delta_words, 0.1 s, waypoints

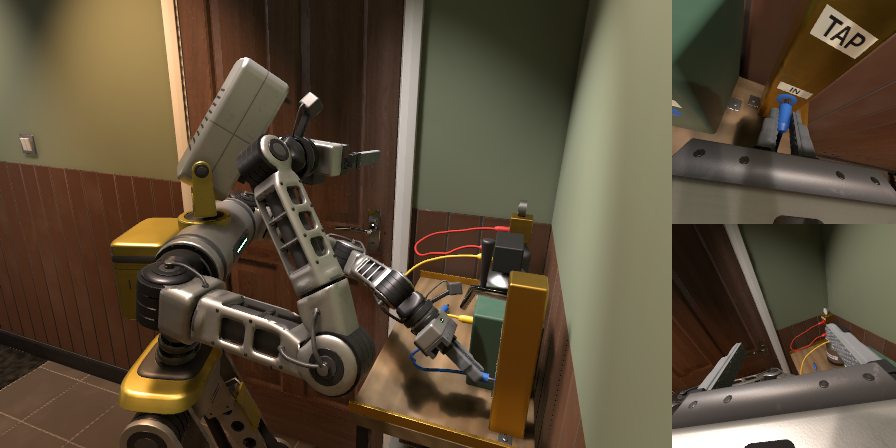R 17 133 796, 56 7 82, 82 4 -57, 110. L 261 523 694, 69 59 -42, -37 -21 -91, 16. Base. Camera 621, 0 32 95, 100 0 0

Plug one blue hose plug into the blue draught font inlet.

R right 2 near 1 tipaway 0 L right 16 up 1 near 6 tipaway 0 close 16 B500500500
